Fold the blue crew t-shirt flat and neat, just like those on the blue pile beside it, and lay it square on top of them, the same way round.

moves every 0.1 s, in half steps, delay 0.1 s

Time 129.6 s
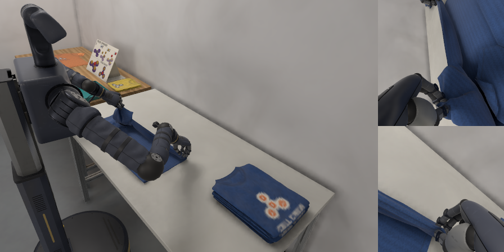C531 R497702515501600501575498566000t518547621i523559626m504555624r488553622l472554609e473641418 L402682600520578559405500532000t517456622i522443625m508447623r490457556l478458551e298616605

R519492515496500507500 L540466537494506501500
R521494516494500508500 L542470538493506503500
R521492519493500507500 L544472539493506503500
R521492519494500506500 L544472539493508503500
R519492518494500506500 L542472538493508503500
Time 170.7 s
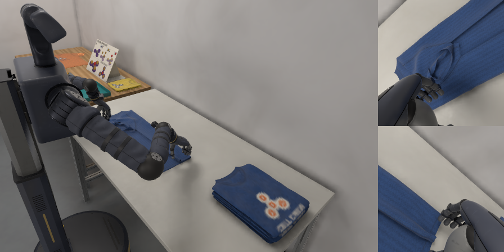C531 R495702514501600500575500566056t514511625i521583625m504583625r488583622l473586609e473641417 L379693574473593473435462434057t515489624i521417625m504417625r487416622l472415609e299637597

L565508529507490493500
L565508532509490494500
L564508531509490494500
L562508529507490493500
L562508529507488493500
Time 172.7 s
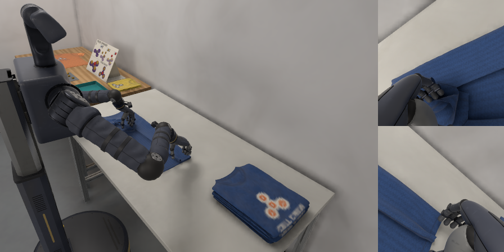C531 R495702514501600500575500566056t514511625i521583625m504583625r488583622l473586609e473641417 L414706585487597481446477419057t515489624i521417625m504417625r487416622l472415609e327664589

L485500476496500502500
L485498476
L483500474496500502500
L485500476496500502500
L484498477496500502500
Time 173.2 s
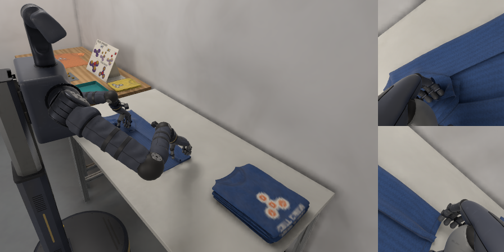C531 R495702514501600500575500566056t514511625i521583625m504583625r488583622l473586609e473641417 L409706578486596478446473420057t515489624i521417625m504417625r487416622l472415609e325665588

L485498476496500502500
L484500477498500503500
L485500476498500503500
L485500476496500502500
L485500476
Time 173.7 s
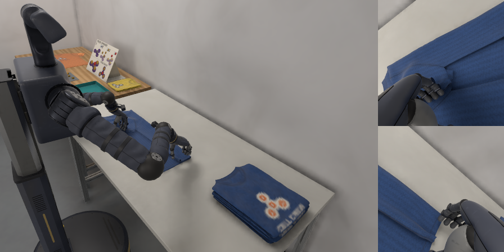C531 R495702514501600500575500566056t514511625i521583625m504583625r488583622l473586609e473641417 L405706572483595475447470420057t515489624i521417625m504417625r487416622l472415609e323666586

L484498477496500502500
L484498477
L484500477496500502500
L486498478
L488482489499502502500
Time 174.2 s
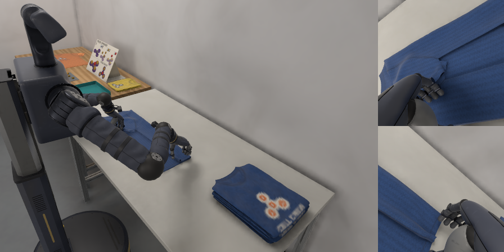C531 R495702514501600500575500566056t514511625i521583625m504583625r488583622l473586609e473641417 L401706565482594472448467421057t515489624i521417625m504417625r487416622l472415609e320667584

L487466501499504502500e498486518
L487460508499506502500
L487460508500506500500
L487458508500504500500
L488462507500504500500
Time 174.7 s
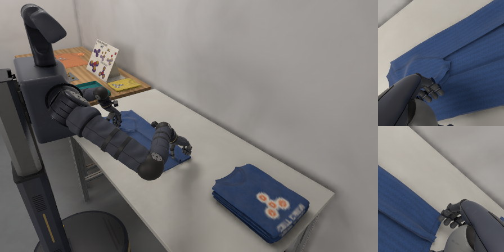C531 R495702514501600500575500566056t514511625i521583625m504583625r488583622l473586609e473641417 L397697566480594473445466424057t515489624i521417625m504417625r487416622l472415609e319664587

L492476504
hold
hold
hold
R500498500500494500500 L508498491500506500500
R501494503500490500500 L517496482501512498500
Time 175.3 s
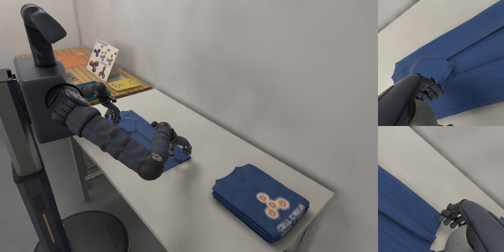C531 R495702514501600500575500566056t514511625i521583625m504583625r488583622l473586609e473641417 L396692567480594473444466425057t515489624i521417625m504417625r487416622l472415609e319662589

R502492504500488500500 L521496476501516496500
R502492504500486500500 L523496472501518496500
R501492503500484500500 L524494471501518496500
R501490503500482500500l500499500 L526494469501520496500t500499500r500501500
R502488504500482500500 L527494467501522496500m500501500
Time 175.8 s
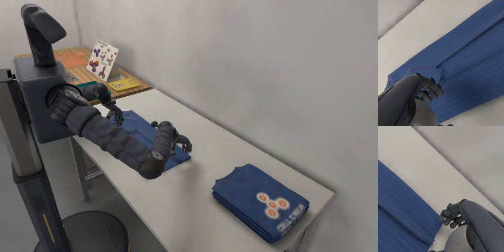C531 R495700515501600500567500574056t514511625i521583625m504583625r488583622l473586609e474639417 L401691561479595477432469433057t515489624i521417625m504417625r487416622l472415609e326665588

R502490504501480498500 L528492466502524494500
R499490504501480498500 L530492462502524494500
R502488504500480500500i500499500r500499500 L533492462502524494500l500501500
R502486504500478500500m500499500 L534492460501526496500i500501500
R502486504500476500500e510476499 L534492460499528494500
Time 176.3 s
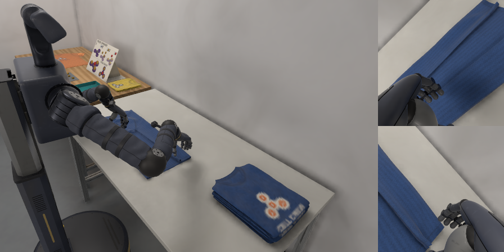C531 R496697516502600500552499586056t514511625i521582625m504583625r488583622l473585610e475635416 L409689551479596483418473450056t515489624i521417625m504418625r487417622l472415609e336668586

R501486506501476498500t501505500i500497500m500498500 L533492457500528493500
R503486507501476498500t501501500i500499500m500499500 L533492457502528494500
R501486506500476500500i500501500 L536492457502528494500
R501486506500476500500i500501500l500499500 L537490455500530493500r500501500l500501500
R501486506501474498500 L538490453500530493500t500495500i500503500m500501500
